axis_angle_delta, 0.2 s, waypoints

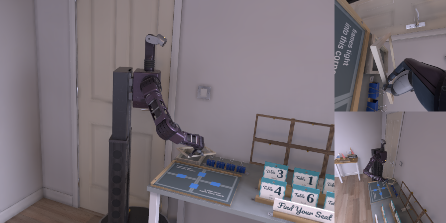R 402 -105 104, 53 37 -76, -42 90 14, 2, tips 13 27 105, 14 45 106, 5 38 53, -8 36 47, -18 35 43. Base. Camera 170 -1879 838, 0 97 -26, 100 1 6

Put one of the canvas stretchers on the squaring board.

position: -2.9 -5.4 -0.6; rotation: 0.01 0.00 -1.00 14.9; gripper: 0.0; thumb: 0.3 1.2 -0.4; index: 0.2 -1.0 -0.4; ring: 0.0 0.0 0.0; little: 0.1 -0.1 0.1
base: 0.0 0.0 0.0
